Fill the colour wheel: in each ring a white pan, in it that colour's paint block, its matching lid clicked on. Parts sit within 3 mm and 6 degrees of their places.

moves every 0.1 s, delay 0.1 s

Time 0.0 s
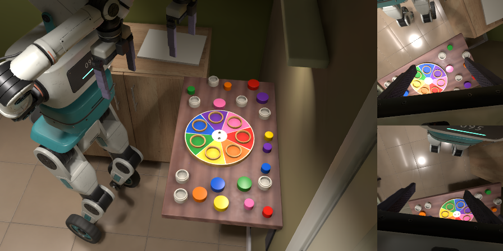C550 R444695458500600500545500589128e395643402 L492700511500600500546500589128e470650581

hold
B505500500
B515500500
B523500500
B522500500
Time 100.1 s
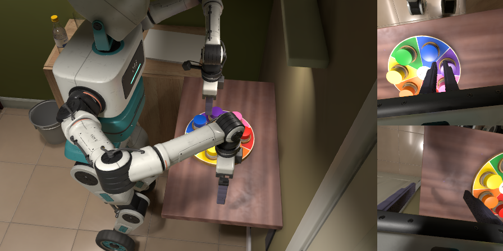C550 R523746399500600500510500599128e456677365 L522755483499600500510500599016e514674556

L507516505
L501519500
L499520500
L499504500
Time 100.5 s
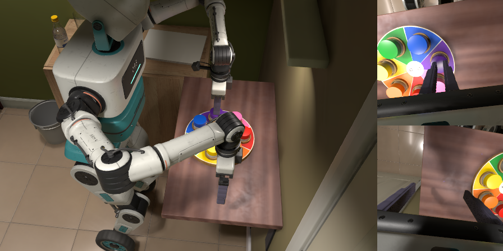C550 R523745399500600500510500599128e456677365 L523758484501600500510500599016e515677557

L500486502
L503479510
L506482520500500500540e493492520
L510488531500500500540e491495528
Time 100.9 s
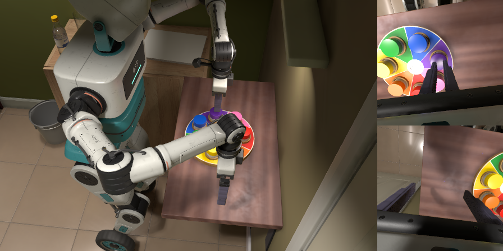C550 R523745399500600500510500599128e456677365 L525751488500600500511500599016e513674562

L513490538500500500540e489499535
L514489543500500500540e487502537
L515489544500500500540e485503536
L514491542501500500540
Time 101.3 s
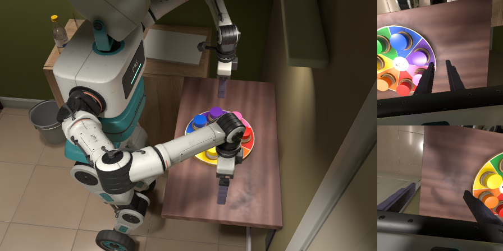C550 R523745399500600500510500599128e456677365 L530747504500600500510500599052e507675578

L513493538501500500540
L510497530501500500540
L507501521500500500538
L504502510
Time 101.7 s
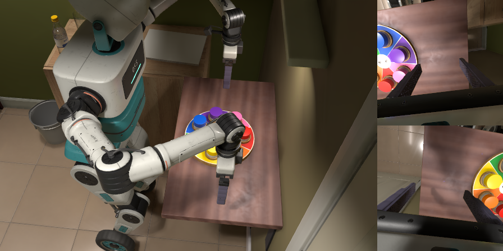C550 R523745399500600500510500599128e456677365 L535745520500600500511501599128e502678587

hold
L500500500
hold
hold
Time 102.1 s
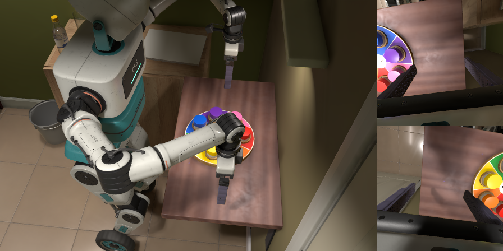C550 R523745399500600500510500599128e456677365 L536745521500600500511500599128e502678588

hold
hold
hold
hold
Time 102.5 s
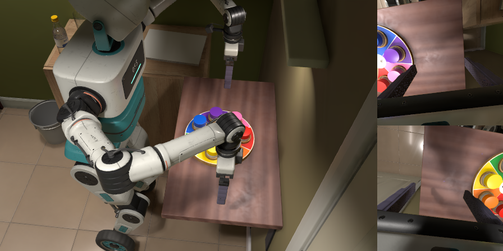C550 R523745399500600500510500599128e456677365 L536745520500600500511500599128e502678588

hold
hold
hold
hold
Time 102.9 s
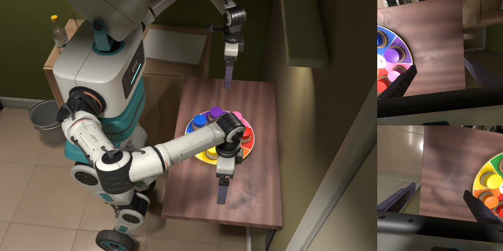C550 R523745399500600500510500599128e456677365 L536745520500600500511500599128e502678588

done
